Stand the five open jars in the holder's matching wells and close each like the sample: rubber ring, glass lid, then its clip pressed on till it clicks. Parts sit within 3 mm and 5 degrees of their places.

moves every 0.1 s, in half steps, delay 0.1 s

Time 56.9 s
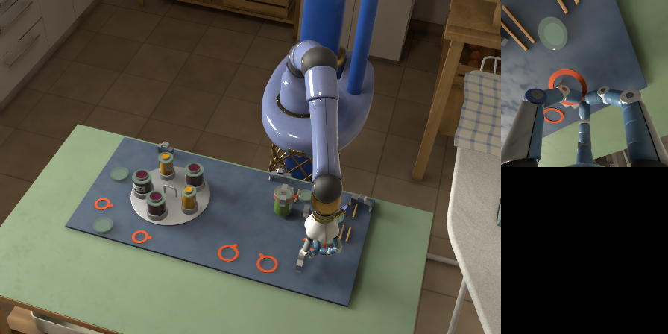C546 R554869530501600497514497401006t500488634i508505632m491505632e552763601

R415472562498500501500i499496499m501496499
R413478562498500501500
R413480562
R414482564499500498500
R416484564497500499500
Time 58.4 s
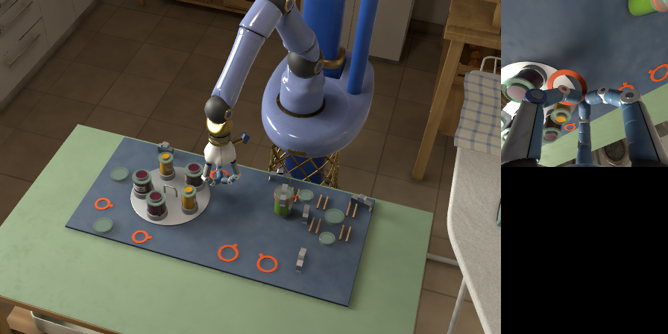C546 R488858580502599489514489402006t500488634i508505633m491505633e526742635

R424500557498500501500
R436506548498500501500
R454512534498500501500
R471516522498500501500
R487510511498502501500
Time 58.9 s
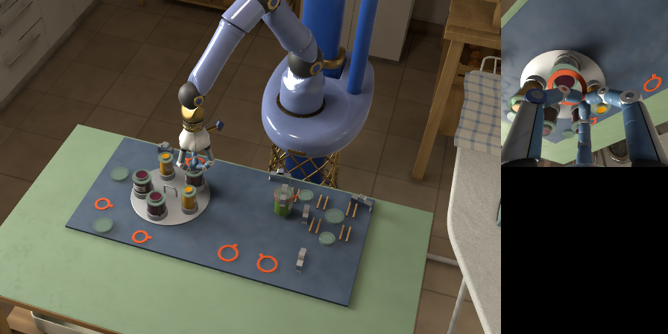C546 R471860593502599487514487402006t500488634i508505633m491505633e516744641

hold
hold
hold
hold
R501508497
R503516497
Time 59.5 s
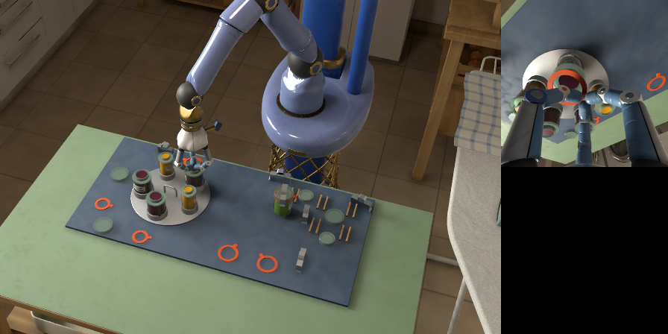C546 R470860594501599486513486402006t500488634i508505633m491505633e516744641

R501518497
R500514500
R500512500
R500508500
R500504500
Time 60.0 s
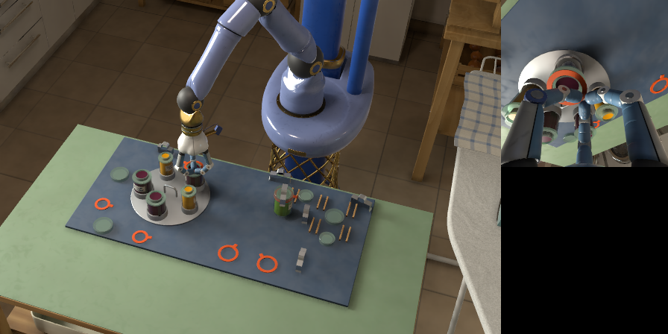C546 R471864593502599486513486402006t500488634i508505633m491505633e514746640

hold
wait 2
Rt500503498i500498499m500498499
Rt500500499i499500500m501500500
Rt500499500i501501500m499501500
Rt500498500i502501500m498501500
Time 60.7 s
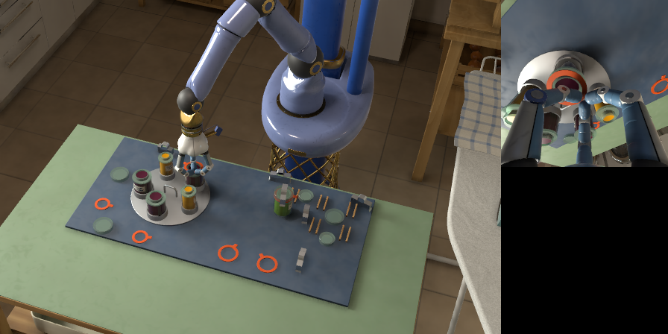C546 R471865593501599486513486402006t500487633i508505633m491505633e514746640

Rt500497500i503501500m497501500
Rt500494500i507504500m493504500
Ri506503500m494503500
Rt500497499
hold
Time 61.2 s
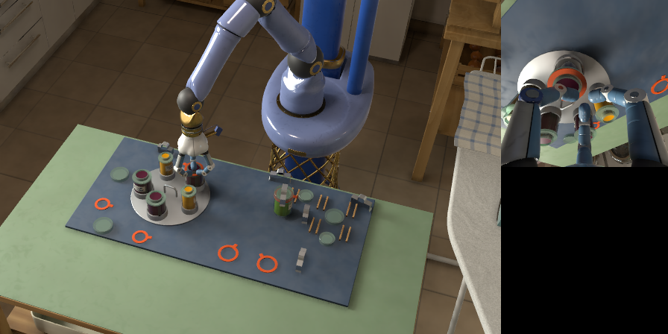C546 R471865593501599486513486402018t500482633i514508633m486508633e514746640

hold
hold
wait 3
R501486497
R506474494
R521472474502498499500
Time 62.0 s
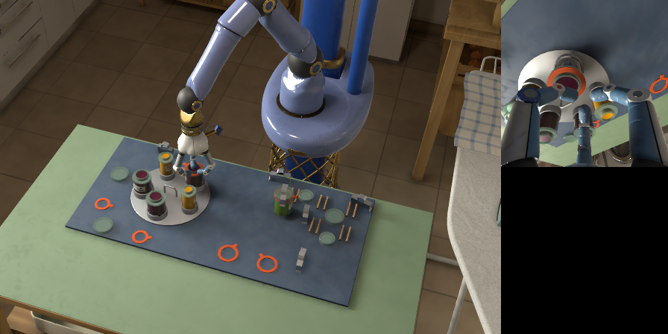C546 R471863593501599486513486402021t500481632i516509633m484509633e514745640

R535478453504498501500
R550490433504500501500
R557500424504500501500
R562510421504500499500
R562514421504500499500
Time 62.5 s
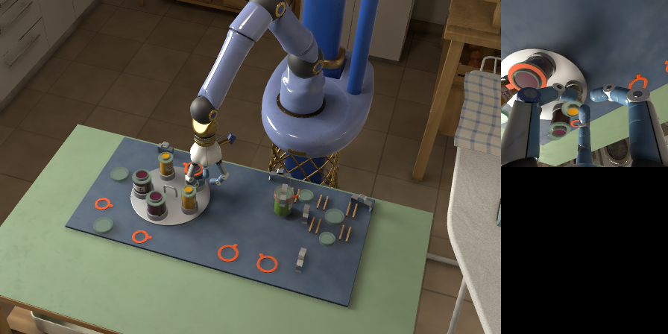C546 R484860576501600491514490401021t500481632i516509633m484509633e521746631

R560516421503500501500
R560518421503500501500
R560520421503500501500
R558520422
R561522423502500499500
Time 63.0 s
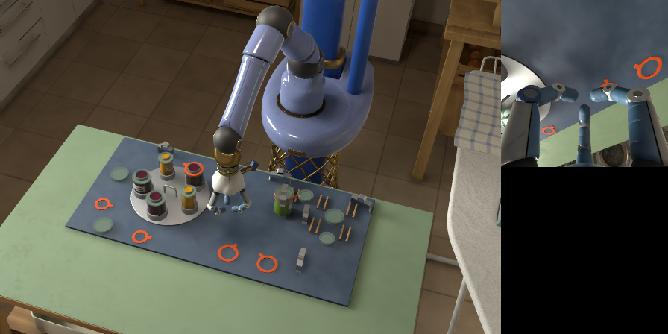C546 R499865554501600494514494401021t500481632i516509633m484509633e527753617

R561522423502500499500
R560524421503500501500
R558524422503500501500
R559524424
R558526426502500499500
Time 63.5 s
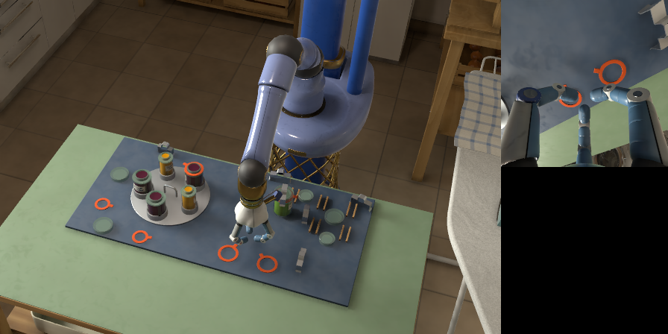C546 R515871533500600497513497401021t500481632i516509633m484509633e534766602

R552528434503500501500
R543528444503500501500
R527526462
R514524479500500500500
R504514492
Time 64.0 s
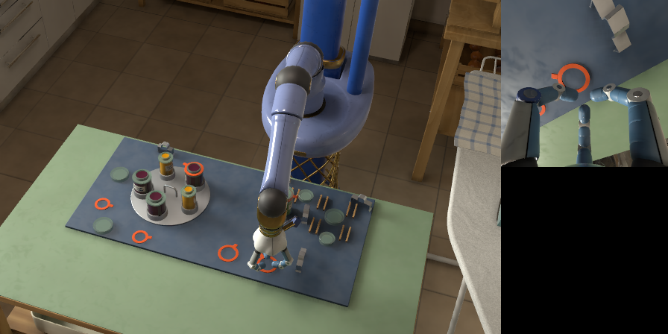C546 R525879520500600500513500401021t500481632i516509633m484509633e539780592

hold
hold
hold
hold
R500514500
R503528501
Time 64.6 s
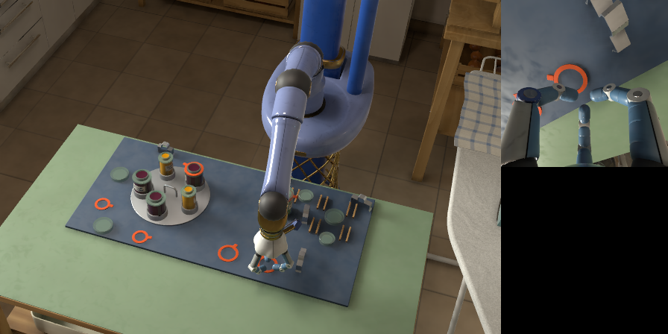C546 R525879520500600500513500401021t500481632i516509633m484509633e539781592

R503530501
R500524500
R498516501
R500510500t500503500i497498500m503499500
R500504500t500505500i496497500m505497500
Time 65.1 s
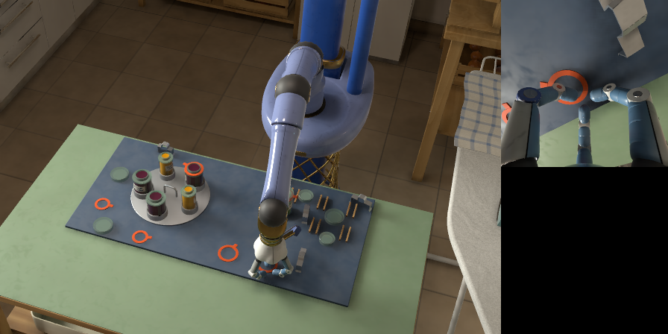C546 R525886520500600500513500401021t500481632i516509633m484509633e538785590

R500502500t500505500i496497500
Rt500504501i495497500m505497500
Rt500504501i495497500m505497500
R500498500t500504500i495498500m505497500
Ri497499500m505497500
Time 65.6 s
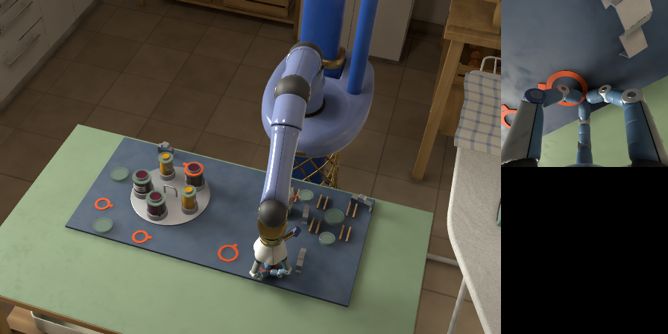C546 R525886520500600500513500401007t500488633i510505633m491506633e538785590

Rt500502498i497498498m502498498
Rt500504496i496496495m504497495
R500498500
R500496500
R500494500i497497497m503497497
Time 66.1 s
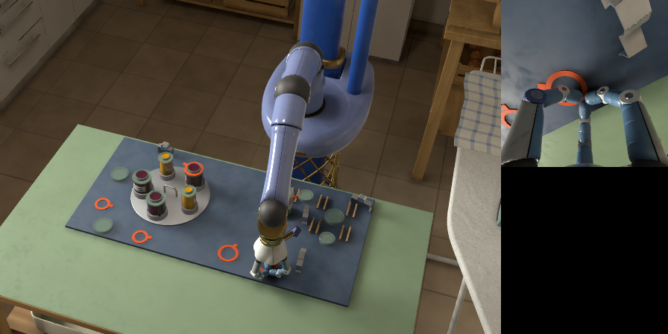C546 R525886520500600500513500401005t500487633i508505633m492505632e538785590

R500492500
R500484500
R501480502
R501486502i498496498m502496498
hold
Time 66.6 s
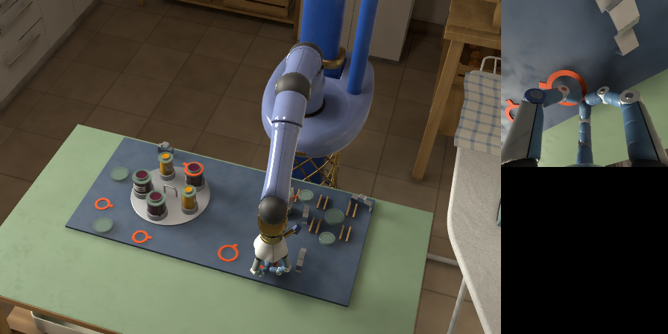C546 R525883520500600500513500401005t500487633i508505632m492505632e539782591

hold
hold
R498484501
R494468502
R485450511498500501500
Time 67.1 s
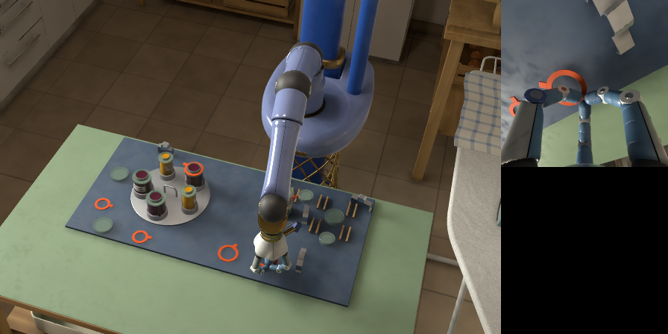C546 R524879520500600500513500401005t500487633i508505632m492505632e538780592

R471440522
R451440535497500499500
R433448545497500499500
R421456553497500499500
R419466556497500499500
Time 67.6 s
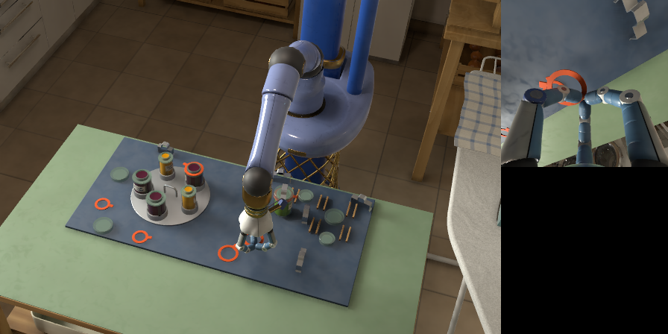C546 R513866529500600497513497401005t500487633i508505632m492505632e534769600

R416474557i499496498m501496498
R416478557498500501500
R416482557498500501500
R414482558497500499500
R414486558
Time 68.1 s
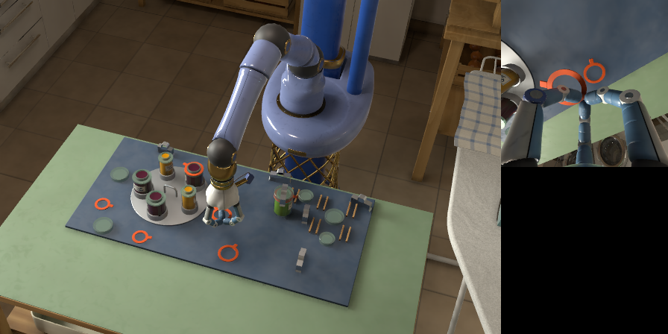C546 R491860544501600494514494401005t500487633i508505632m492505632e524760611

R414488560498500501500
R414488558498500501500
R412488558498500501500
R412490558498500501500
R414492560
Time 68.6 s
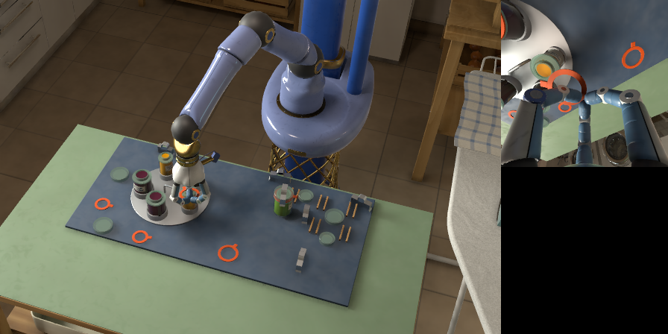C546 R465856562501600491514491401005t500487633i508505632m492505632e512757623

R414494560497500499500
R414496558496500499500e462510525
R412500560
R416502559496500501500
R425510552t500506496i499496499m501496499
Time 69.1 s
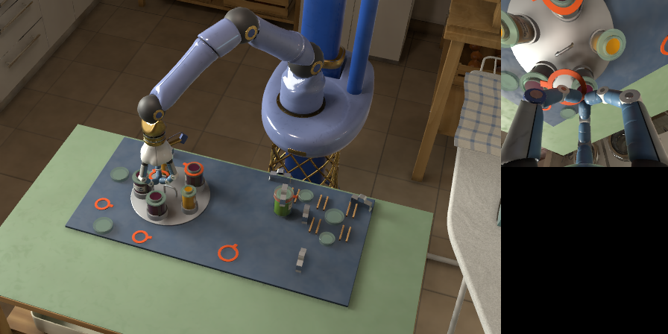C546 R443856578502599489514489402005t500487633i508505632m492505632e501760630

R436516542496502499500
R458522526
R478522516498500501500
R492514507
hold
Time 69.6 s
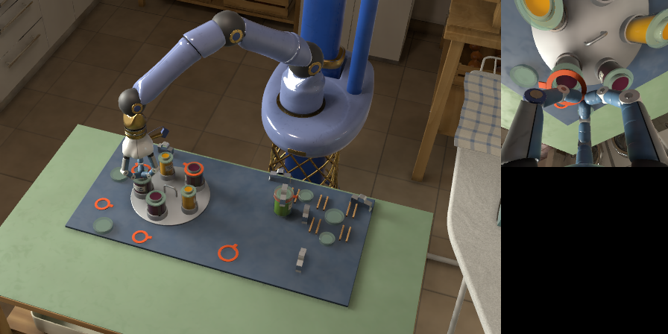C546 R433860585502599486513486402005t500487633i508505633m492505632e494765633

hold
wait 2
R500506500498500501500
R500514500496500499500
R500516500
R500514500
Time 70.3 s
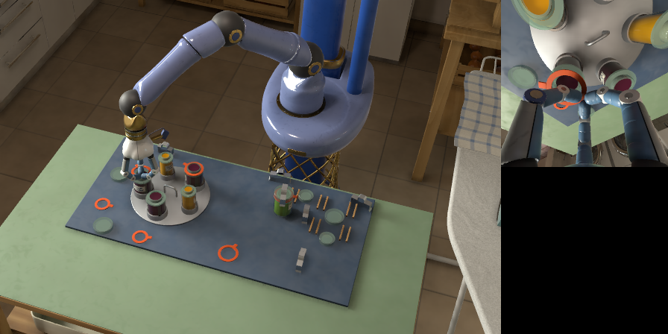C546 R433862585502599485513485402005t500487633i508505633m492505632e494765634

R500510500
R500508500
R500506500
hold
hold
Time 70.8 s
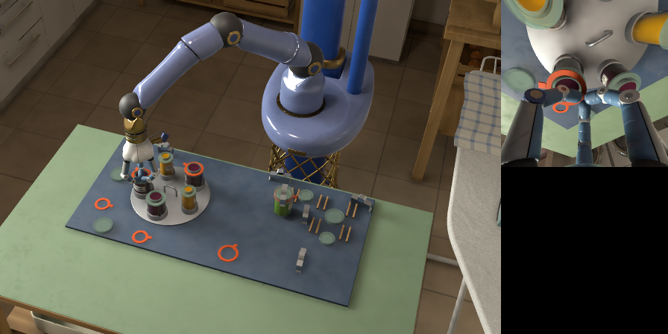C546 R432865585502599484513484402005t500487633i508505633m492505633e493767634

hold
Rt500503498i500498499m500498499
Rt500500499i499500500m501500500
Rt500499500i501501500m499501500
Rt500498500i502501500m498501500
Rt500497500i503502500m497502500
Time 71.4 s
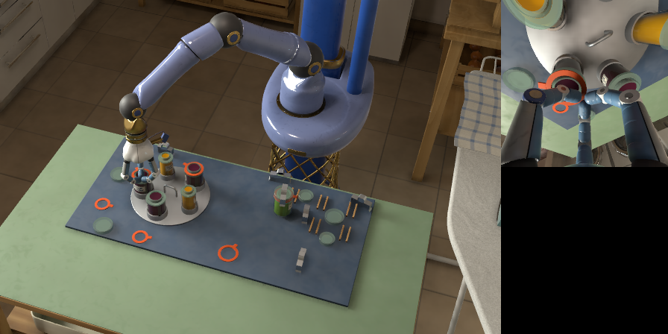C546 R432865585502599484513484402006t500486633i508505633m492505633e493767634

Rt500494500i508504500m492504500
Rt500496500
hold
Rt500499500
hold
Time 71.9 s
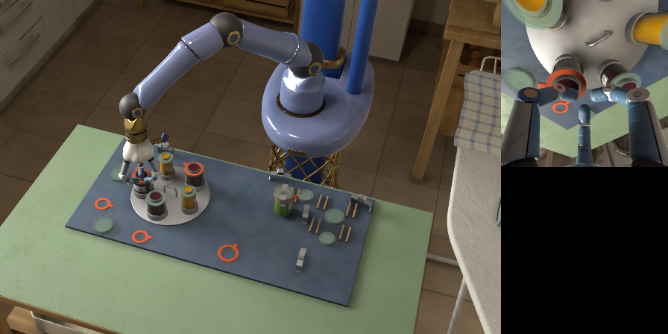C546 R432865585502599484513484402021t500481633i516509633m484509633e493767634

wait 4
R500486500
R500472500
R500454500t500501500
R500444500
R500452500
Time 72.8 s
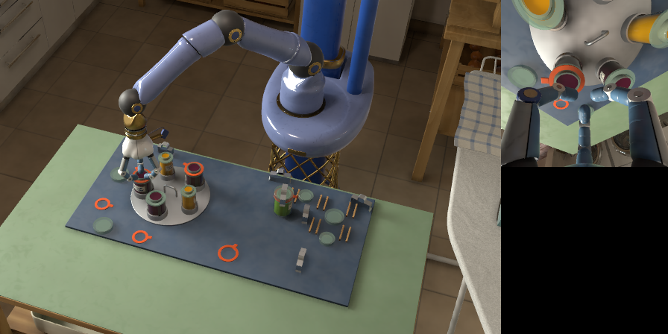C546 R432859585502599484513484402022t500481633i516509633m484510633e494764634

R500466500
R500484500
hold
R500498500
hold
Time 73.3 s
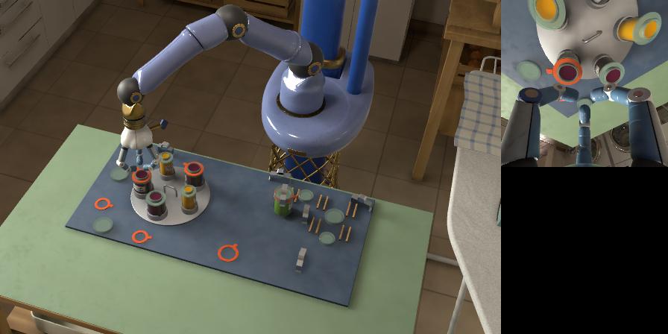C546 R433852585502599485513484402021t500482633i516509633m484510633e496762635

hold
B500495500
B500487500
B501477501
B501468501
B500460500
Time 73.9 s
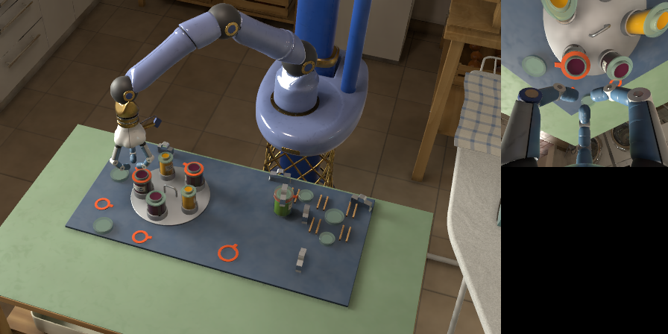C546 R424852587502599485514484402021t500482633i516509633m484510633e487762638

B500455500
B500450501
B500448501
B500449500
B500451500
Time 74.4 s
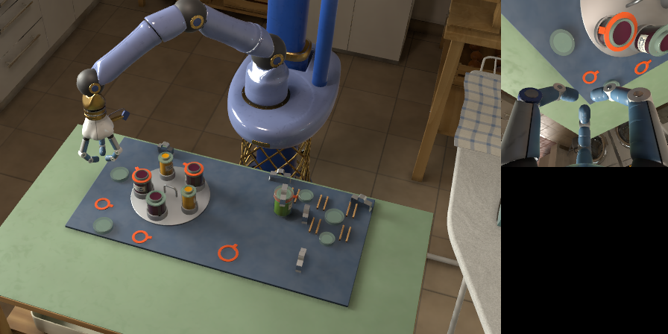C546 R402852595502599484514484402021t500482633i516509633m484510633e468762644

B500454501
B501460501
B501468500
B500477500
B500487500
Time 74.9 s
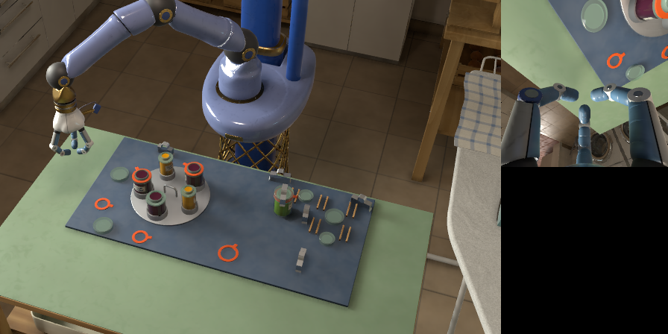C546 R382852600502599485514484402021t500482633i516509633m484510633e446762651

hold
hold
hold
hold
hold
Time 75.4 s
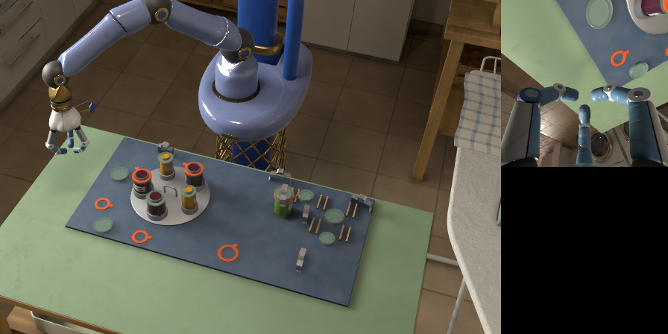C546 R380852601502599484514484402021t500482633i516509633m484509633e443762652

hold
R508508491503500501500t500501499i499499499m501499499
R517518482504500501500t500504498i495497497m505497497
R529530467506500500500t500501499i498499499m502499499
R538538456509500501500t500504498i494497497m505497497
R548548447509500501500t500498501i501501501m498501501
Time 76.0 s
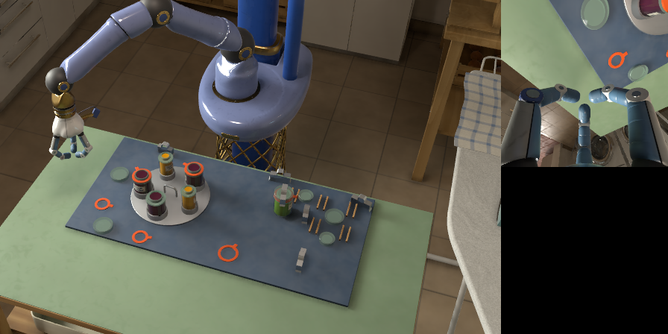C546 R384856596502599488514488402015t500484631i513508631m487508631e445764646

R554556440509500501500t500502499i498499499m502499499
R556560440509500501500t500498501i503501502m498501502
R554560438507500502500t500499501m499501502
R548554447507500502500
R538548456507500502500
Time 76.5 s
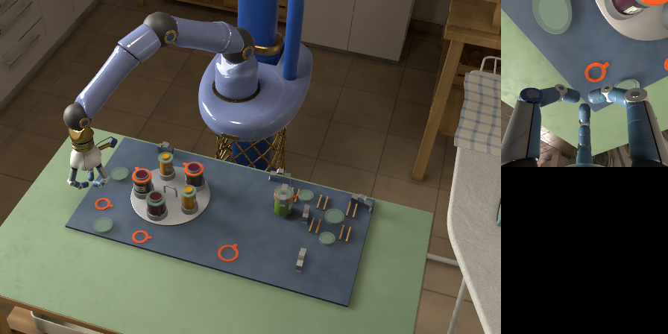C546 R397870582501600496514495401015t500484632i513508632m487508632e449770635

R526540470504500501500
R515530482503500501500
R504516494
R502504499500500500500
hold
